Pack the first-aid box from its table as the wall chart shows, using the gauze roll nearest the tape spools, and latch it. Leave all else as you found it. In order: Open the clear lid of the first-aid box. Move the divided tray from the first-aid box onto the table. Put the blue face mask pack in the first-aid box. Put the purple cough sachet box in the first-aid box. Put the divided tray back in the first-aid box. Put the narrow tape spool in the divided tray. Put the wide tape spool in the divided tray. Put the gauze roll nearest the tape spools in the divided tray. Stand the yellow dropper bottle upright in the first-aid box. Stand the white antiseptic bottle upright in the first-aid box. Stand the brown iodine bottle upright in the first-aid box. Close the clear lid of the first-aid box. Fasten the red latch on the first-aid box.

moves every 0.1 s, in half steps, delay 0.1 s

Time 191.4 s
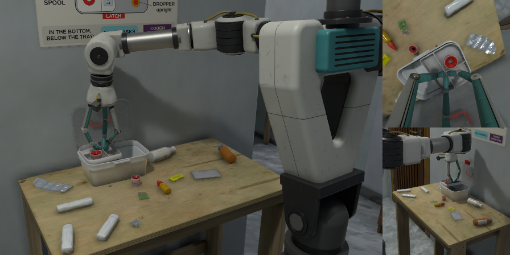C520 R439620520494599512412489546000t500494699i506504699m495503700e532535521

R502500496
R502504496500500502500
R504508498499500506500
R504510500499500506500
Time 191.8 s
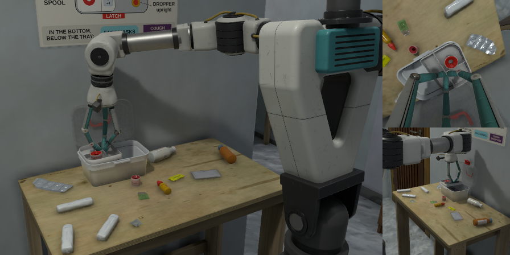C520 R439621520493599512412488546000t500494699i506504699m495503700e532535522

R504510500499500508500m511497496
R502510498
R502510498499500506500
R502508498499500506500t500507498i490493496m510494496
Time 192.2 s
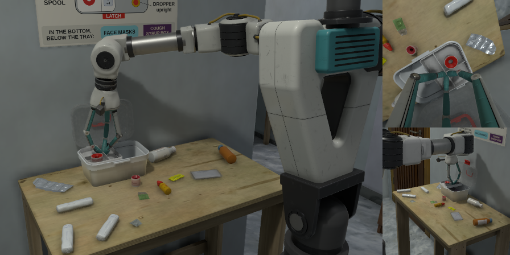C520 R440623520489599511413485546000t500494699i507504699m495503700e535537524

hold
hold
hold
hold
R500498498
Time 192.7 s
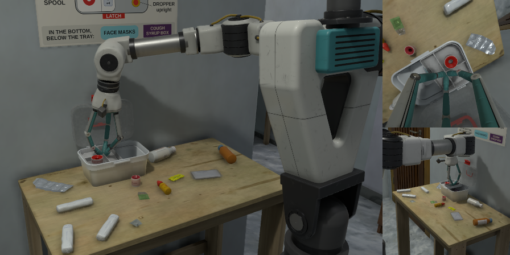C520 R440624520487599511413483546000t500494699i507504700m495503700e537537526

Rt500506498i492496497m508496497
R500498498502502500500t500502499i497499499m503499499
Rt500499500i501500500m499500500
R500498498500502500500t500498500i501500500m499501500
R500496498t500498500i501500500m498501500
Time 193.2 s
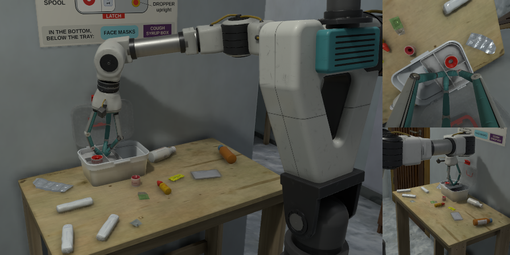C520 R440624520487598511413483547004t500492699i509505700m493503700e537537526

R500484498500500500500t500498500i502501500
R502470496t500495500i504503500m495503500
R511450489502502500500t500490500i509505500m491506500
R526440480502510502500t500486500i512507500m487508500
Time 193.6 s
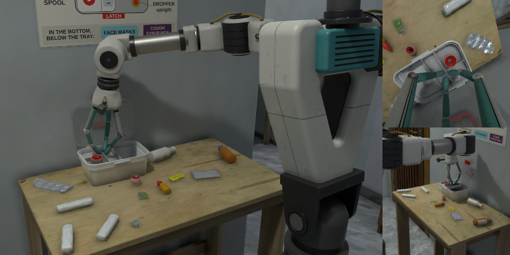C520 R440621520487598511413483547012t500488699i512507700m490505700e537536526

R554444461504526504500i508505500
R582460443505542507500
R601484429507552509500
R605506428507554509500i500500499
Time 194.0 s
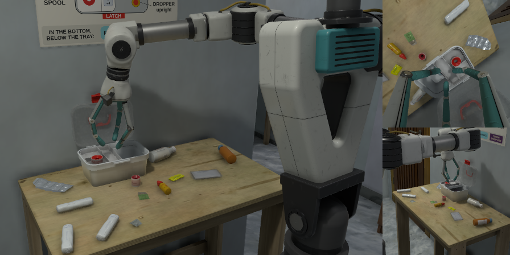C520 R452613512485597517426478563037t500475699i521513700m478512700e544527532

R592534436505548509500
R571556448503538506500
R545560468502524502500
R522550482502512500500
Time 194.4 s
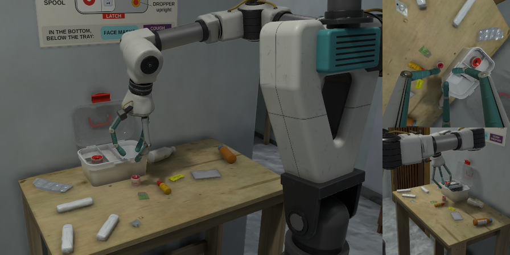C520 R465619504485596523443473577037t500475699i521513699m478512700e548527534

R507528493
hold
hold
hold
